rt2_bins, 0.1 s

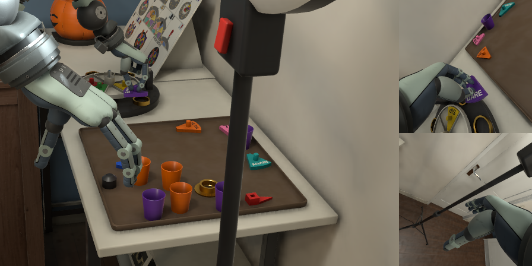R 425 -365 357, 0 0 -100, 100 0 0, 81, tips 13 -10 103, 18 89 104, 3 90 105, -11 90 102. L 323 490 95, 2 -5 -100, -91 -41 0, 2, tips 12 -32 104, 21 -48 105, 4 -46 104, -8 -36 47. Base. Camera 583 -973 707, -6 90 -44, 99 9 6

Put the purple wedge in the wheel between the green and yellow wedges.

0 128 128 128 128 128 128 0 128 128 128 128 128 128 128 128 128 128 128 128 124 133 130 127 129 156 255 128 128 128 128 128 128 128 128 128 128 128 128 128 128 128
